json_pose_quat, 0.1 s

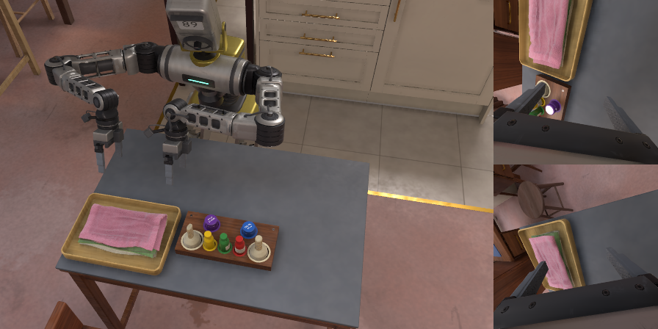R 433 -186 137, 40 5 -91, -91 -12 -41, 110. L 409 37 137, 41 5 -91, -91 -11 -41, 110. Base. Camera 1194 588 1300, -59 -23 -77, -33 94 -3
{"right": {"position": [0.433, -0.186, 0.137], "rotation": [0.157, -0.734, 0.646, -0.138], "gripper": 0.110}, "left": {"position": [0.409, 0.037, 0.137], "rotation": [0.156, -0.733, 0.647, -0.139], "gripper": 0.110}, "base": [0.000, 0.000, 0.000]}

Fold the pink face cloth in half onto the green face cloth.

{"right": {"position": [0.404, -0.184, 0.144], "rotation": [0.119, -0.741, 0.652, -0.105]}, "left": {"position": [0.380, 0.059, 0.144], "rotation": [0.118, -0.740, 0.653, -0.107]}}
